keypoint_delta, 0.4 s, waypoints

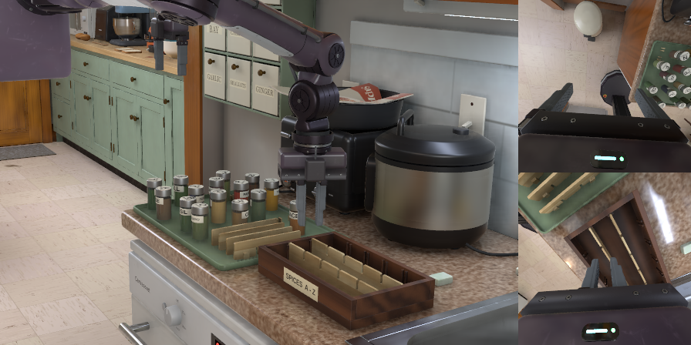R 94 411 1263, 0 100 0, 100 0 9, 19. L -217 235 1910, 0 100 0, 55 0 -83, 110. Base. Camera 527, 0 25 97, 100 -1 0

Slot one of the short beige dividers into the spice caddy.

R474501543497499519501500482 L500500501500500499500501499 B500500500
